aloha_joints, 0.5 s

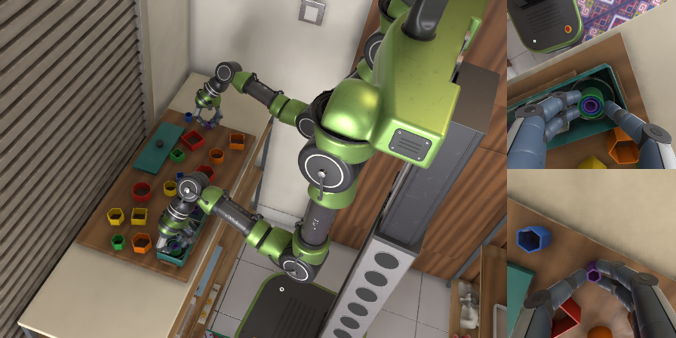R joints 9 17 80 28 -72 129, 616 -273 892, -2 -2 -100, -77 -63 4, 11, tips 0 -13 146, 12 14 147, -12 14 147. L joints -5 -7 109 -36 -89 -111, 439 237 899, -1 -2 -100, 37 93 -3, 27, tips 0 23 145, 12 -21 147, -12 -21 147. Torso joints 722. Base. Camera 6 901 2162, 22 -62 -75, -89 -44 11
[-0.085, -0.122, 1.902, -0.624, -1.558, -1.931, 0.22, 0.000, 0.023, 0.145, 0.012, -0.021, 0.147, -0.012, -0.021, 0.147, 0.155, 0.298, 1.396, 0.490, -1.250, 2.244, 0.09, 0.000, -0.013, 0.146, 0.012, 0.014, 0.147, -0.012, 0.014, 0.147, 0.722, 0.000, 0.000, 0.000]

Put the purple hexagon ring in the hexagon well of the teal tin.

[-0.085, -0.124, 1.897, -0.624, -1.553, -1.925, 0.29, 0.000, 0.026, 0.145, 0.012, -0.026, 0.147, -0.012, -0.026, 0.147, 0.156, 0.297, 1.394, 0.491, -1.249, 2.242, 0.00, 0.000, -0.005, 0.142, 0.012, 0.007, 0.144, -0.012, 0.008, 0.144, 0.721, 0.000, 0.000, 0.000]
